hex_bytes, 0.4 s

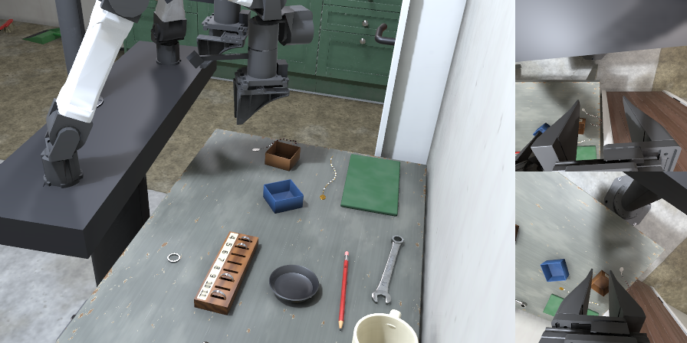R -21 505 975, 0 100 -2, -18 2 98, 28. L -98 453 1158, -2 100 1, 18 -1 98, 75. Camera 631, 2 55 84, 100 -3 0

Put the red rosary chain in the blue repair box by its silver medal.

5D6A7DA9A8117D86B39ED8A19187F08137F07FE000
